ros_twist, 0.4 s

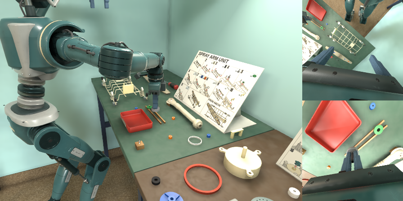R 310 -446 75, 0 -1 -100, 84 55 0, 9. L 351 -26 493, 0 2 -100, -1 100 2, 110. Base. Camera -300 -959 466, 68 60 -42, 66 -75 0

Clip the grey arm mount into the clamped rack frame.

right_twist: {linear: {x: 0.000, y: 0.000, z: 0.000}, angular: {x: 0.00, y: 0.00, z: 0.00}}
right_gripper: {position: 0.000}
left_twist: {linear: {x: 0.000, y: 0.000, z: 0.000}, angular: {x: 0.00, y: 0.00, z: 0.00}}
left_gripper: {position: 0.110}
cmd_vel: {linear: {x: 0.143, y: 0.086}, angular: {z: 0.001}}
